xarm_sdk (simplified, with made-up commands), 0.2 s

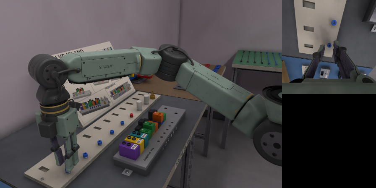R 723 232 56, 0 0 -100, -98 -18 0, 26. Base. Camera 333 535 425, 43 -82 -38, -89 -46 -2
arm.set_servo_cartesian([722.9, 231.5, 55.5, -179.9, -0.3, -79.9])
arm.set_gripper_position(185)
base.move(0.0, 0.0, 0.0)

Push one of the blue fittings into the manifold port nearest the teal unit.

arm.set_servo_cartesian([721.9, 231.5, 44.5, -179.9, -0.2, -79.9])
